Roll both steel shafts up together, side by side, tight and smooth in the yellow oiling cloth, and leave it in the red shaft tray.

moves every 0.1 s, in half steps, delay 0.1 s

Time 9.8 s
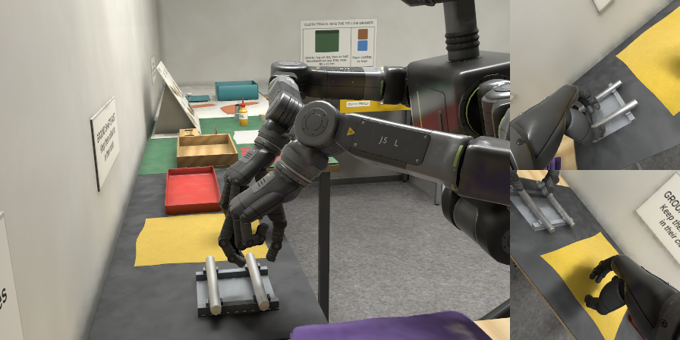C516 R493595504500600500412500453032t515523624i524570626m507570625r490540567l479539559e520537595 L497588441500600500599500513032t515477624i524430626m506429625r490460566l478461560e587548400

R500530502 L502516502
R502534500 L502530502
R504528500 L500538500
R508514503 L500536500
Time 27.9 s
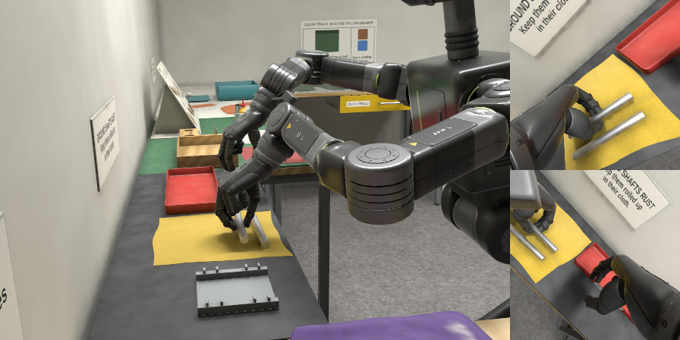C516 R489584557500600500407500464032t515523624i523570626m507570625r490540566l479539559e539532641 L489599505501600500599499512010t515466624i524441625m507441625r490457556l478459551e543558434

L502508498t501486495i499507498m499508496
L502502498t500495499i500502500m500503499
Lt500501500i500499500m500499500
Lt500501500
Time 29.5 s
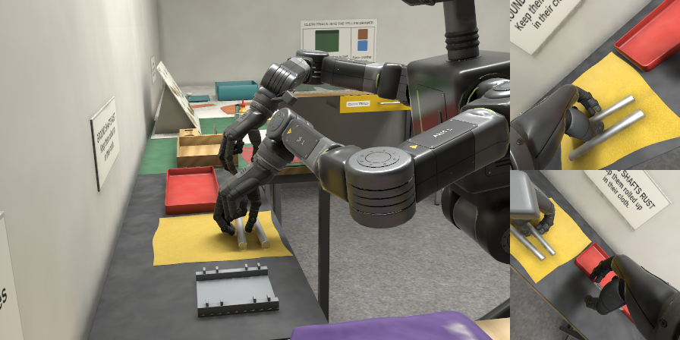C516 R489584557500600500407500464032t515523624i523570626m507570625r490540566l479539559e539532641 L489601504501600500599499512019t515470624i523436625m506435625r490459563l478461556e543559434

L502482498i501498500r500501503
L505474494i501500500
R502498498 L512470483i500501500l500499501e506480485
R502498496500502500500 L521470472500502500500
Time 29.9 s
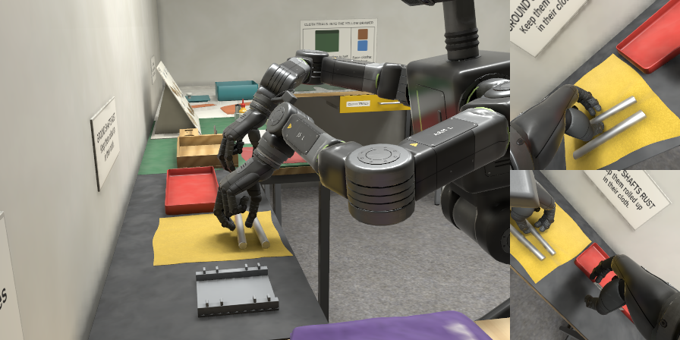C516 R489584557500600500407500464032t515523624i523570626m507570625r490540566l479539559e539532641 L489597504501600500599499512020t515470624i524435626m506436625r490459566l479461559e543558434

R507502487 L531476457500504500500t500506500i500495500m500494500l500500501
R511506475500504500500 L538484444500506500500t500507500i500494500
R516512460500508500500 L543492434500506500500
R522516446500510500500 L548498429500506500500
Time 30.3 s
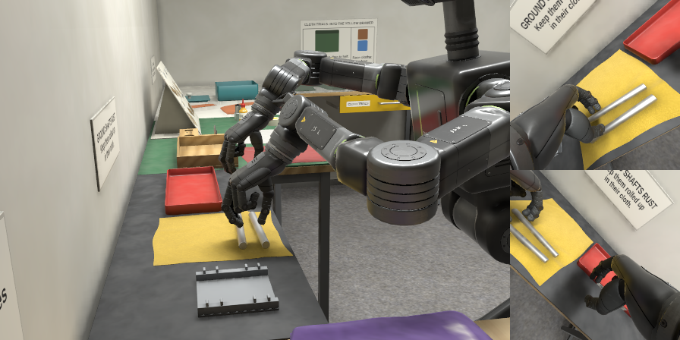C516 R491585554500600500406500466032t515523624i523570626m507570625r490540566l479539559e538533639 L496593494500600500600500509030t515476625i524431626m506431625r490459566l478461560e549555425

R527522435500512500500 L546498430500506500500
R530524427500514500500 L541498440e562488446
R528522431500514500500 L531498455500504500500
R524518440500512500500 L521498470
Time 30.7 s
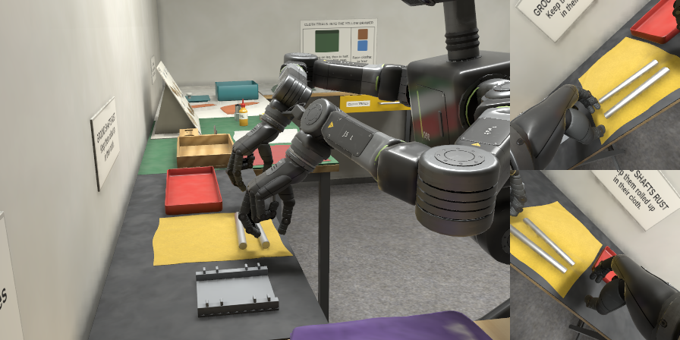C516 R496590540500600500403500474032t515523624i523570626m507570625r490540566l479539559e530534628 L504593481500600500600500506032t515477624i524430626m506430625r490459566l478461560e562554413

R519516456500510500500 L514498483
R513510469500506502500
R508504483500504500500
R505500494
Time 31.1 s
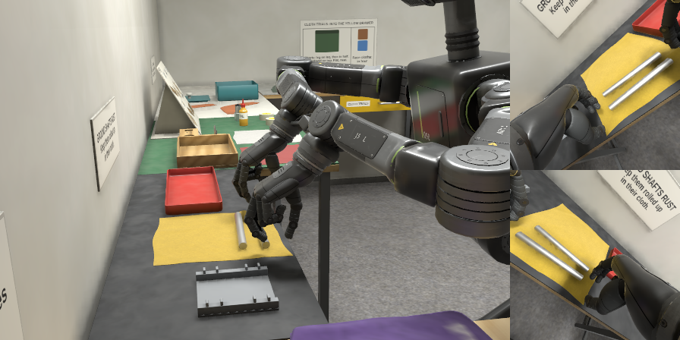C516 R499593531500600500402500480032t515523624i523570626m507570625r490540566l479539559e525535617 L506593478500600500600500505032t515477624i524430626m506430625r490459566l478461560e568553409

hold
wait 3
R500498504
hold
L502498504
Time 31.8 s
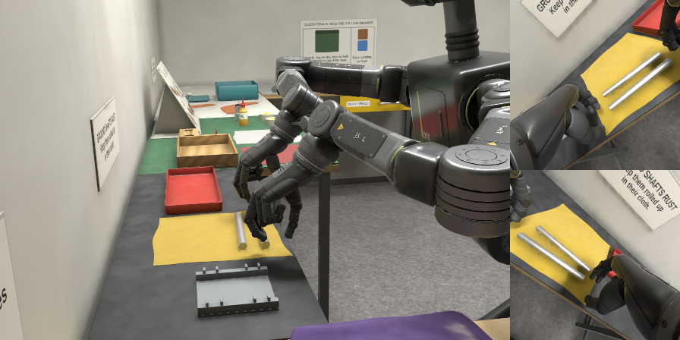C516 R499593531500600500402500481032t515523624i523570626m507570625r490540566l479539559e525536615 L506593478500600500600500505032t515477624i524430626m506430625r490459566l478461560e567553409

hold
L502498502
hold
R502506504 L502504502
R501520508500498502500 L501516506
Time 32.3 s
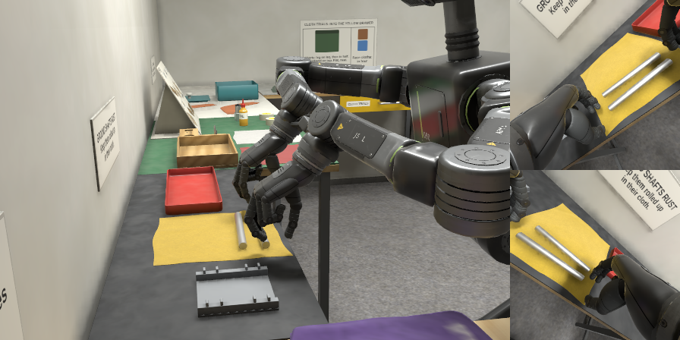C516 R499593531500600500402500481032t515523624i523570626m507570625r490540566l479539559e525536616 L506593478500600500600500505032t515477624i524430626m506430625r490459566l478461560e567553409

R499530508 L503526508
R499532506 L501530508500498500500
R500526504 L502528504
R502522504 L502522502
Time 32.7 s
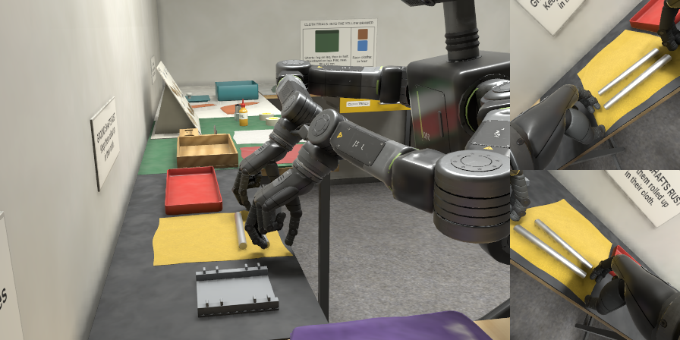C516 R499598532500600500402500480032t515523624i523570626m507570625r490540566l479539559e525539616 L506598479500600500600500506032t515477624i524430626m506430625r490459566l478461560e567555410

R502514502t500504501i500494500m500496501 L502514500t500494500i500506500m500504500
R500508502t500504500 L500506500
R496510502500500498500t500505500i500494500m500495500 L498508500i500506500m500504500
R494510501t500506500i500494500m500494500 L494508499t501494500i500507500m500504501
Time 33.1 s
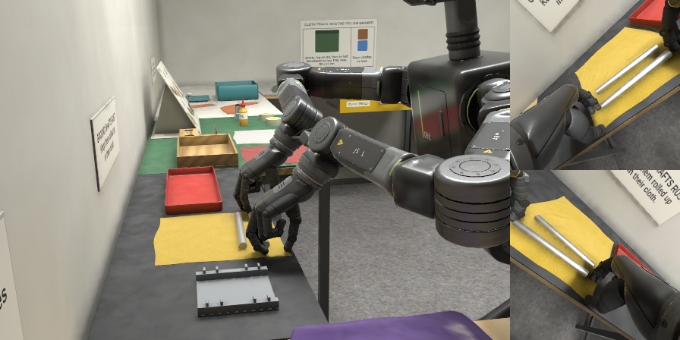C516 R499601532499600500402499480028t515524625i523566626m507568626r490540566l479539559e525540617 L506601479500600500600500506026t514474625i524433626m506433625r490459566l478461560e567557410

R496510502i500494500m500495500 L494508499i500506500m500504501
R496510502t501505500i500494500m500495500 L494508499t501494500i500507500m500505500
R496510502t501506500i500494500m500495500 L496508500t500494500i500507500m500506500
R494510501t501507500i500494500m500495500 L496508500t500494500i500507500m500506500
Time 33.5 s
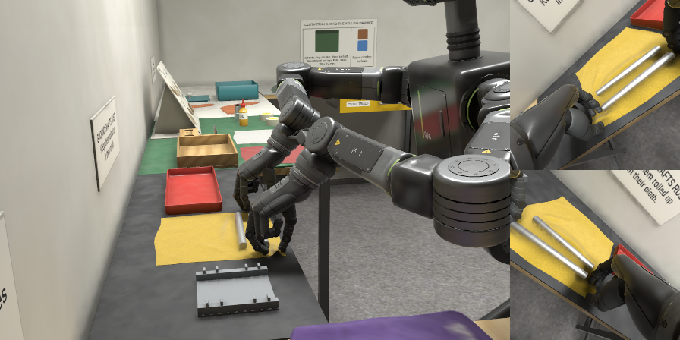C516 R497601532500600499402500480017t514528625i523559626m507561625r490540566l479539559e525540616 L505601479500600500600500506015t515470625i524440626m506439626r490459566l478461560e566557410

R494510499t500507500i500493500m500495500 L494508499t500493499i499508499m500506500
R496510500t500507500i500493500m500495500 L494508501t500493500i499508499m500506500
R496510500t500508499i500493498m500495500 L494508499t500493499i500507498m500506499
R494510501t501508499m500494500 L494508499t501493500m500506500
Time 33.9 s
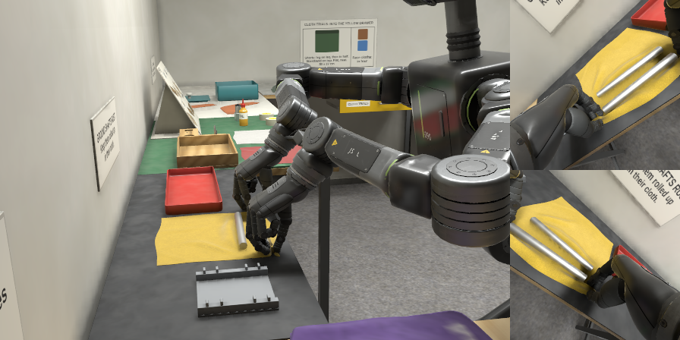C516 R496600532500600500402500480004t514533625i524552626m507554626r490540566l479539559e525540616 L503601479500600500600500506002t514465625i524448626m506446626r490459566l478461560e566557411

R492510501t501509499m500494500 Lt501490499m500506500
Rt501507498i500499500m500498499 L494508499t501489499
Rt502514496i499497499m499496498r500500499l500500499 Lt501490497i499500500m499503498
Rt502520493i498495498m499494496r500500497l500500497 L498510500t502483495i498505499m499506497r500500498l500500498
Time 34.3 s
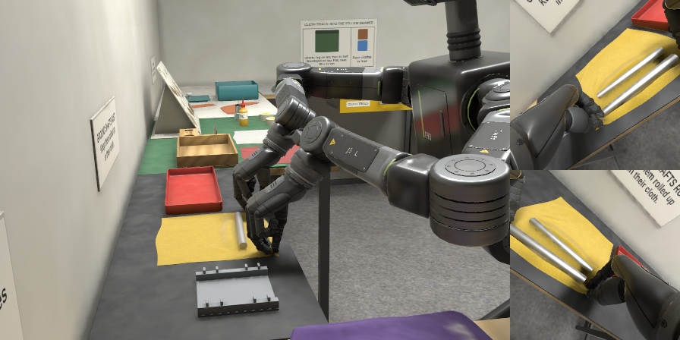C516 R495600532500600500402500480000t514535626i523546624m507549626r490540566l479539559e524540616 L503600479500600500600500506000t514464627i525451625m507451627r490459566l478461560e565557411

Rt502520493i498493497m499493496 Lt502477493i497508497m499509495r500500497l501500497
Rr500500497l501500497 Lt503476492i497509497m499510495r500500497
Rr500500497 Lr500500497l501499497
Ri497494498r500500497l500500498 Lr500500497
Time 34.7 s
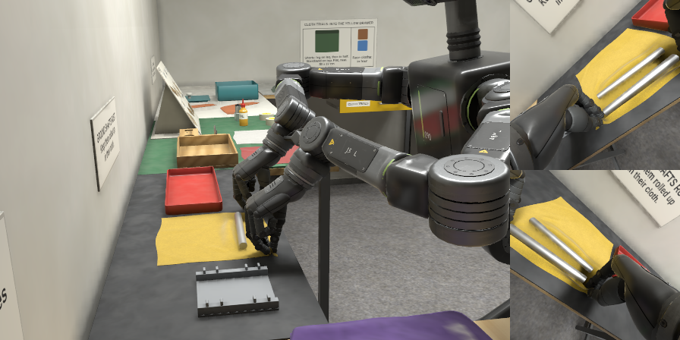C516 R495601532500600500402500480000t514537625i525546624m507549625r490540563l479539556e524540616 L502600479500600500600500506000t514463626i525452625m508451626r490460563l479461557e565557411

Rr500500497l500500498 L500508500r500500497l501499498
R498504502r500500497l500500498 L500504500r500500497l500500498
R498498502l500501498 L500498500l500500498
R498488502r500501498l500501498 L500488500r500499497l500500498
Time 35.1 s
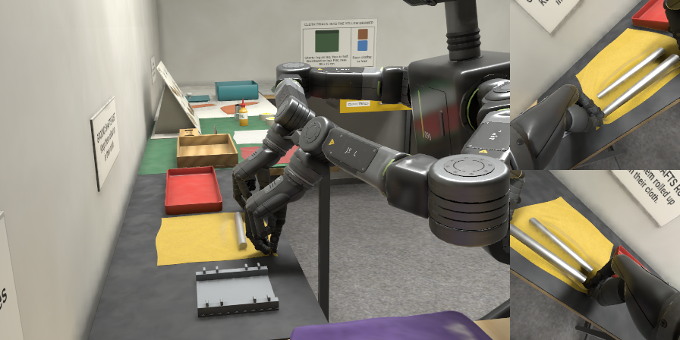C516 R495600532500600500402500480000t514537625i524545624m507549625r490540559l479539554e524540616 L502600479500600500600500506000t515463626i525452625m508451626r490460560l479460554e565557411

R500480502 L500478500l500499498
R500472502l500501499 L498472500
R498472502r499501499 L494472499r499499499l500499499
R494476501l500501499 L492478501l500499499e494484501
